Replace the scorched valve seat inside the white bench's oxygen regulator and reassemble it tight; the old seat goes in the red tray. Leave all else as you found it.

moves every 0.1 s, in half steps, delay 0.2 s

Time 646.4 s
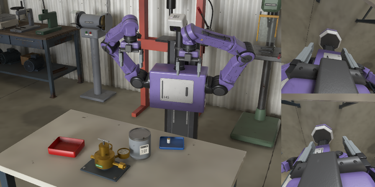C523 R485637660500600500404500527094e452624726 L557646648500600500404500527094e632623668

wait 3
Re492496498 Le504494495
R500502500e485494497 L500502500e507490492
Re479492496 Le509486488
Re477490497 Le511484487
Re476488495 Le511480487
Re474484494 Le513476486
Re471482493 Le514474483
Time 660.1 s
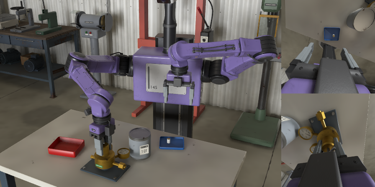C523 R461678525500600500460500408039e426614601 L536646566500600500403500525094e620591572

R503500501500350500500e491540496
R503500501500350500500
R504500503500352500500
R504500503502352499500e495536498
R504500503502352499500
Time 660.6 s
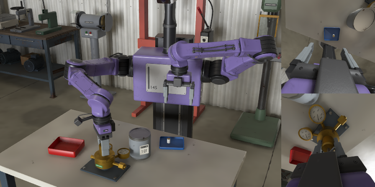C523 R461678525500600500554500416039e424621601 L536646566500600500403500525094e620591572

R502500503502350499500e496540497
R502500503500350500500
R502500503500350500500e498542497
R502500503501352502500
R502500503501352502500
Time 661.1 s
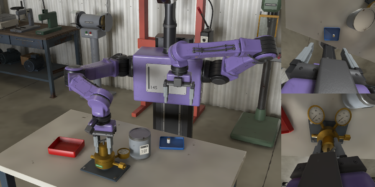C523 R461678525500600499600500498039e423628600 L536646566500600500403500525094e620591572

R502500503501352502500e504536495 Le498500501
R500500504501358502500
R499500503501394502500
R499500503501436502500
hold
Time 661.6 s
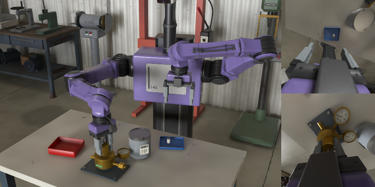C523 R461678525501600500562500579039e424635600 L536646566500600500403500525094e620591572

hold
hold
hold
R499500503501522502523
R499500503501548502500
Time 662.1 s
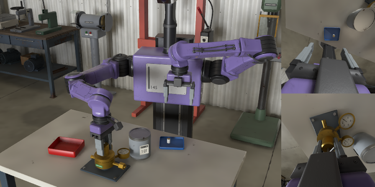C523 R461678525501600500551500586039e424635600 L536646566500600500403500525094e620591572

R499500503501586502500e498482501
R501500502500616500500
R500500500500636500500
R500500500500644500500e497468504
R500500500500646500500
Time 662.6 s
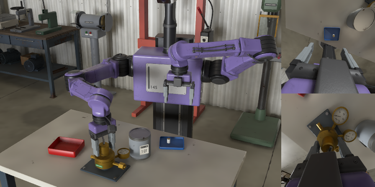C523 R461678525500600500588500548062e423632600 L536646566500600500403500525094e620591572

R500500500500648500500e501470502
R500498500500648500500
R500500500500650500500e502468503
R500500500500648500500
R500500500500648500500
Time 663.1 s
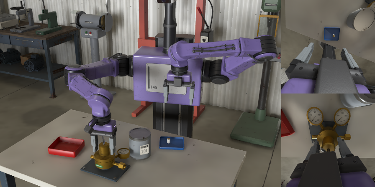C523 R461678525500600500589500455062e423625600 L536646566500600500403500525094e620590572

R500498500500648500500e507464501
R500498500500650500500
R500498500500650500500e508466502
R500500500500650500500
R500500500500648500500e510468501
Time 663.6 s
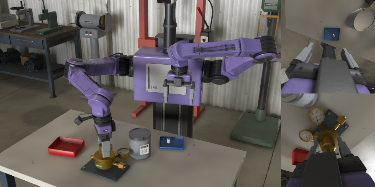C523 R461678525500600500512500401062e425618601 L536646566500600500403500525094e620591572

R500500500500648500500
R500498500500648500500
R498500501500648500500e515464503
R498498501500648500500
R500500500500648500500e518466504
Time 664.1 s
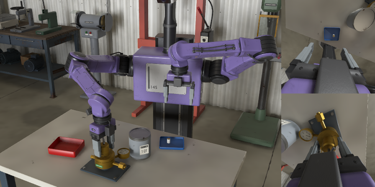C523 R461678525500600500424500435062e427611601 L536646566500600500403500525094e620590572

R500498500499650498500
R500498500500642500500
R500498500500606500500e517474502
R500500500500562500500
R500500500
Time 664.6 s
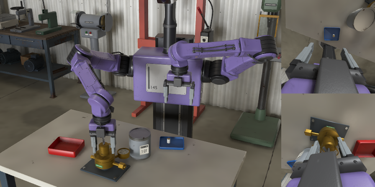C523 R461678525500600500403500523062e431604601 L536646566500600500403500525094e620591572

R498500501500508500460
R498500501500502500460
R500500500500500500460
R500500500500500500490
R500500500500492500490
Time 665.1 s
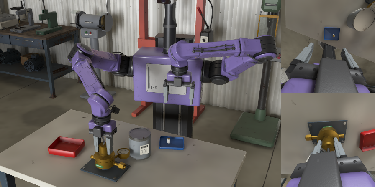C523 R461678525500600500406500534040e432604601 L536646566500600500403500525094e620591572

R501500502500454500490
R501500502500410500500
R501500502500372500500e477534499
R501500502500354500500
R501500502500346500500e476544498
R501500502500344500500
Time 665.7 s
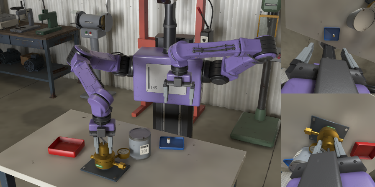C523 R461678525500600500402500481040e429607601 L536646566500600500403500525094e620591572

R501500502500344500500e480544497
R501500502500344500500
R501500502500344500500e485544497
R501500502500344500500
R501500502500344500500e489542497
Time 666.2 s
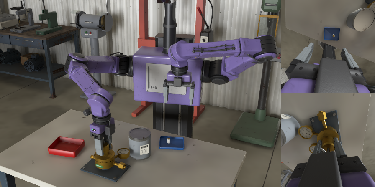C523 R461678525500600500475500403040e425615601 L536646566500600500403500525094e620590572

R501500502500344500500
R501500502500344500500e492542498
R501500502500344500500
R501500502500344500500
R501500502500344500500e496540497
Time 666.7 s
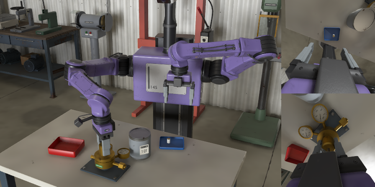C523 R461678525500600500562500422040e424622601 L536646566500600500403500525094e620591572

R501500502500344500500
R501500502500344500500
R501500502500344500500e499540498
R501500502500344500500
R501500502500344500500
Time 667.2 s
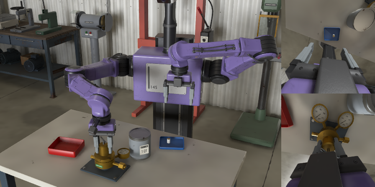C523 R461678525500600500599500513040e423629600 L536646566500600500403500525094e620590572

R501500502500352500500e503538498
R501500502500390500500
R501500502500434500500
hold
hold
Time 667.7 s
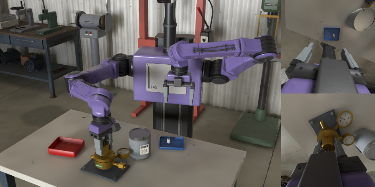C523 R461678525500600500555500583040e424635599 L536646566500600500403500525094e620591572

hold
hold
R501500502500522500521
R501500502500548500500
R500500500500586500500
R500498500500616500500e496474505
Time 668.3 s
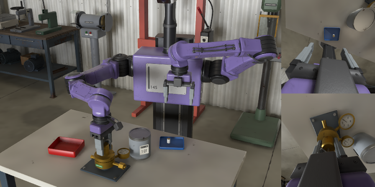C523 R461678525500600500555500584061e424635599 L536646566500600500403500525094e620591572

R500498500498636501500
R498498501498646501500
R500500500500650500500e499470503
R500500500500652500500
R500500500500652500500
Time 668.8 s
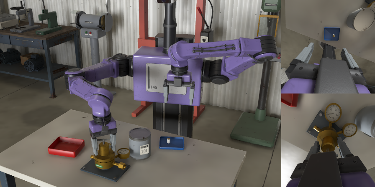C523 R461678525500600500598500521061e423629600 L536646566500600500403500525094e620590572

R500498500500650500500e502466503
R500498500500650500500
R500498500500650500500
R500500500500652500500e505466504
R500500500500652500500
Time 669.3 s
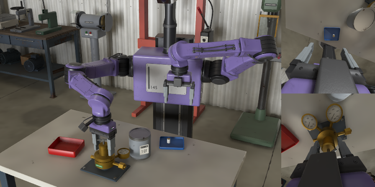C523 R461678525500600500571500429061e424622600 L536646566500600500403500525094e620591572

R498500501500652500500
R498500501500650500500e510464501
R498498501500650500500
R500498500500650500500e513466502
R500498500500652500500
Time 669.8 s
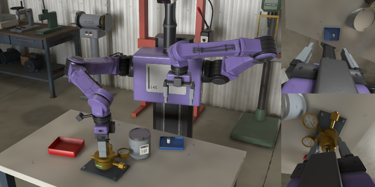C523 R461678525500600500478500402061e425615601 L536646566500600500403500525094e620591572

R500500500500652500500e515464503
R500500500500652500500
R500500500500650500500e519464501
R500500500500650500500
R500498500500650500500e523464501
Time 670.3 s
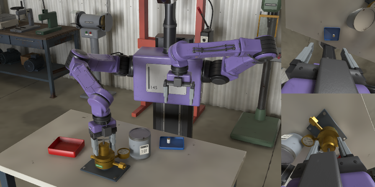C523 R461678525500600500406500465061e429608601 L536646566500600500403500525094e620591572

R500498500500650500500
R500498500500652500500
R500500500500652500500e533460502
R500500500500652500500
R500498500500650500500e535464501
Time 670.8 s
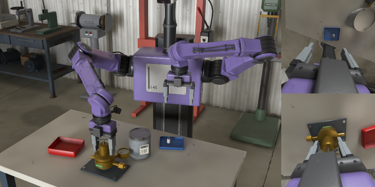C523 R461678525500600500420500560061e434600601 L536646566500600500403500525094e620591572

R500498500500650500500
R500498500498650501500e539466501
R498500501498644501500
R498500501498606501500
R500500500500564500500
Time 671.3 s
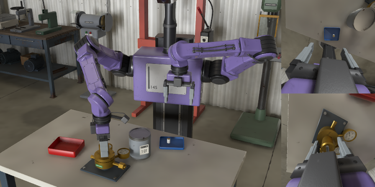C523 R461678525500600500506500600061e442593601 L536646566500600500403500525094e620591572

R500500500
R500498500500508500460
R500498500500502500460
R500498500500500500460
R501500502500500500490
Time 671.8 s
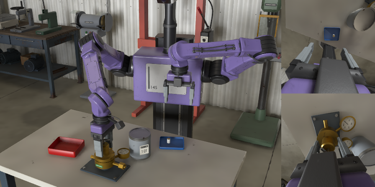C523 R461678525500600500543500590043e445591601 L536646566500600500403500525094e620591572

R501500502500500500490
R501500502500500500490
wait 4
R501500502500454500500
R501500502500408500500e466522501
R501502502500368500500
R501502502500350500500
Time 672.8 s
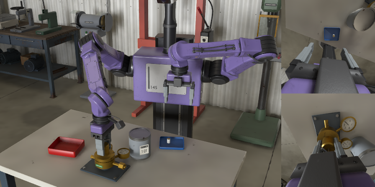C523 R461678525500600500528500596040e443592601 L536646566500600500403500525094e620591572

R501502502500344500500e453542499
R501504502500342500500
R501504502502342499500
R501504502502344499500e461548499
R501504502502344499500
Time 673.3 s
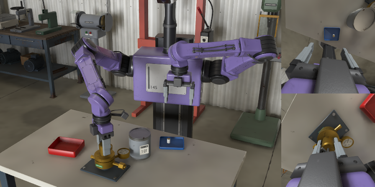C523 R461678525500600500434500575040e435599601 L536646566500600500403500525094e620591572

R501504502502342499500
R501504502502342499500e471546498
R501504502503342501500
R501504502501342502500e476548498
R501504502501342502500
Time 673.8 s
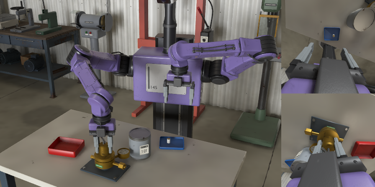C523 R461678525500600499402500483040e429607601 L536646566500600500403500525094e620591572

R501504502501342502500
R501504502501342502500e485544497
R501504502501342502500
R501504502501342502500
R501504502501342502500e491540496
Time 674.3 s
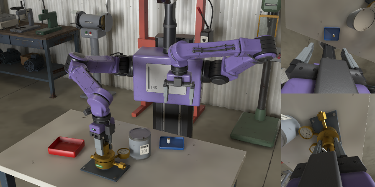C523 R461678525501600500464500407040e425615601 L536646566500600500403500525094e620591572

R501504502498342501500
R501504502498344501500e488544500
R501504502498344501500
R501504502498342501500e494544497
R501504502498342501500
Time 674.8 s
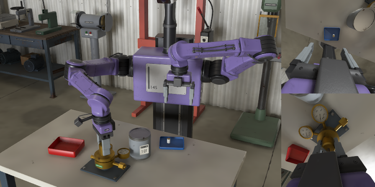C523 R461678525500600500561500421040e424622600 L536646566500600500403500525094e620591572

R501504502498342501500e495546498
R501506502498342501500
R501506502500342500500
R501506502500342500500e499540498
R501506502500342500500
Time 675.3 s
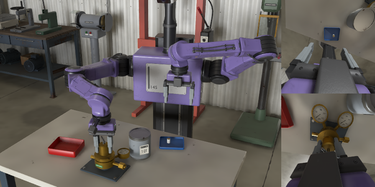C523 R461678525500600500599500512040e423629600 L536646566500600500403500525094e620590572

R501506502500350500500
R501506502500388500500e502530499
hold
R501506502500470500500
hold
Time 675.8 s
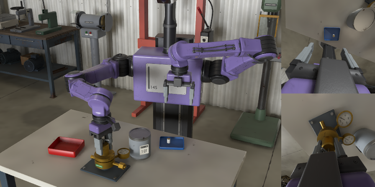C523 R461678525500600500556500583040e424635599 L536646566500600500403500525094e620591572

hold
hold
R501506502500522500521
R501506502500548500500
R500502500500588500500e495484503
